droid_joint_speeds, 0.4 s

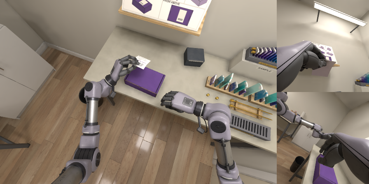R joints -11 23 136 73 -68 -42, 378 -129 1063, 22 48 -85, 36 77 53, 14, tips 15 32 124, 22 61 125, 5 60 125, -12 61 122, -31 62 109. L joints 13 -1 90 110 -50 -58, 567 11 1124, 30 -95 -11, -53 -7 -84, 0, tips 15 -47 124, 21 -55 125, 5 -63 124, -12 -43 55, -28 -40 51. Torso joints 574. Base. Head 0 69. Camera 215 1 1661, 36 0 -93, 0 -100 0

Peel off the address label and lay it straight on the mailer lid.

[-0.01, -0.03, 0.01, -0.02, -0.02, 0.00, 0.86, 0.000, 0.000, 0.000, 0.000, 0.000, 0.000, 0.000, 0.000, 0.000, 0.000, 0.000, 0.000, 0.000, 0.000, 0.000, -0.01, 0.01, 0.01, 0.00, 0.00, 0.01, 1.00, 0.000, 0.000, 0.000, 0.000, 0.000, 0.000, 0.000, 0.000, 0.000, 0.000, 0.000, 0.000, 0.000, 0.000, 0.000, 0.000, 0.000, -0.002, -0.005, 0.00, 0.00]
